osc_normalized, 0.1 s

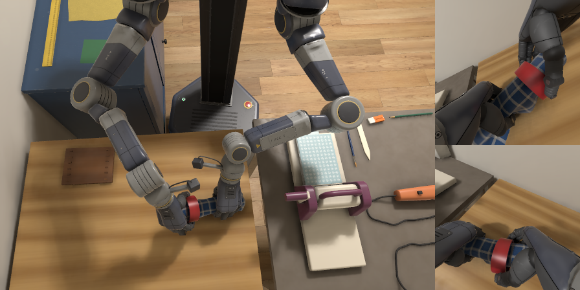R 602 -48 71, -35 27 -90, 93 19 -30, 68, tips 14 5 125, 21 89 125, 4 88 125, -13 82 122, -28 84 109. L 577 31 18, 7 -23 -97, -98 -20 -3, 15, tips 17 -32 122, 20 -63 124, 4 -61 124, -13 -61 122, -28 -63 110. Base. Camera 714 11 939, -35 1 -94, -8 100 4

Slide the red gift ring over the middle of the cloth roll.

[-0.011, 0.031, -0.013, 0.000, 0.000, 0.000, -0.11, 0.000, 0.000, 0.000, 0.000, 0.000, 0.000, 0.000, 0.000, 0.000, 0.000, 0.000, 0.000, 0.000, 0.000, 0.000, 0.000, 0.000, 0.000, 0.000, 0.000, 0.000, 0.99, 0.000, 0.000, 0.000, 0.000, 0.000, 0.000, 0.000, 0.000, 0.000, 0.000, 0.000, 0.000, 0.000, 0.000, 0.000, 0.000, 0.000, 0.000]
